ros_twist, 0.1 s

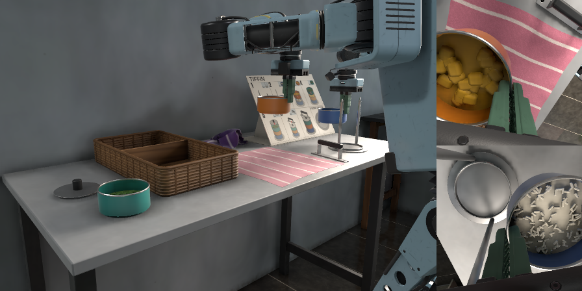R 506 -48 136, 0 -2 -100, 91 40 -1, 3. L 380 256 201, 0 1 -100, -83 -56 0, 3. Base. Camera -646 781 304, 94 -27 -22, -27 -96 0

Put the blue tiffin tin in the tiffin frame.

right_twist: {linear: {x: -0.113, y: 0.015, z: -0.033}, angular: {x: 0.00, y: 0.00, z: 0.00}}
right_gripper: {position: 0.000}
left_twist: {linear: {x: 0.000, y: 0.000, z: 0.000}, angular: {x: 0.00, y: 0.00, z: 0.00}}
left_gripper: {position: 0.000}
cmd_vel: {linear: {x: 0.000, y: 0.000}, angular: {z: 0.00}}
